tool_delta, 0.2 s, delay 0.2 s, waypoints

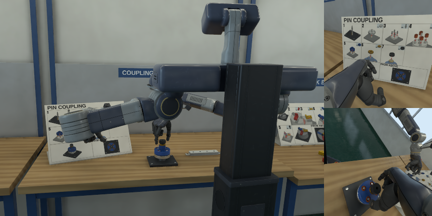R 15 432 1310, 0 100 0, -69 0 -72, 42, tips 15 9 124, 14 89 125, 6 44 74, -10 40 66, -21 39 60. L -301 438 1287, 31 84 45, 83 -1 -56, 27, tips 16 -18 106, 16 -76 108, 6 -43 74, -10 -40 66, -22 -39 60. Base. Camera 548, 1 20 98, 100 -3 0

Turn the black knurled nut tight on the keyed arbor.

R502503499500500500499t500500500i501496500m500500500r500500500l500500500 L500501499500500500499t500499500i500501500m500500500r500500501l501501500
